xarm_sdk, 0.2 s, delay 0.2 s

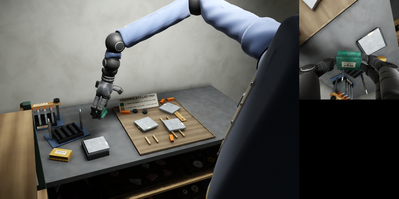R 818 -235 1005, 20 10 -97, -30 95 4, 60, tips 0 -43 176, 15 40 178, -15 40 178. Camera 97 611 1654, 41 -78 -46, -87 -49 5
arm.set_servo_cartesian([818.5, -234.6, 1005.0, 177.9, 13.0, -162.9])
arm.set_gripper_position(336)
arm.move_thumb(0.0, -43.0, 176.0)
arm.move_index(15.2, 39.8, 177.7)
arm.move_middle(-15.2, 39.7, 177.8)

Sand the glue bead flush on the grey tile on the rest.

arm.set_servo_cartesian([743.3, -171.1, 975.4, 178.9, 20.6, -130.4])
arm.set_gripper_position(252)
arm.move_thumb(0.0, -18.7, 170.7)
arm.move_index(15.2, 20.6, 173.7)
arm.move_middle(-15.2, 19.5, 173.8)
